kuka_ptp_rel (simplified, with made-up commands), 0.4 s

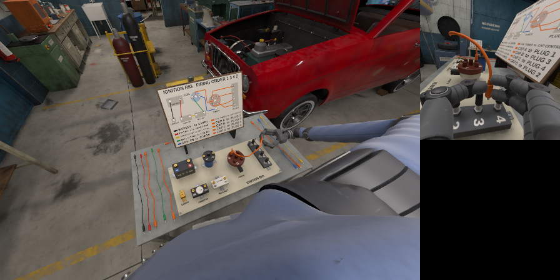R joints 5 79 -55 76 11 79 136, 509 -616 958, 28 95 -11, 96 -27 6, 4, tips 0 -16 159, 15 10 160, -15 13 160. Torso joints 916. Base. Camera 122 -44 1725, 56 -26 -79, -43 -90 -1

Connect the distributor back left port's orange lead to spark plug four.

PTP_REL {A1 -13.65, A2 -1.59, A3 15.26, A4 3.08, A5 7.57, A6 -4.73, A7 9.25}
GRIP(0.0)
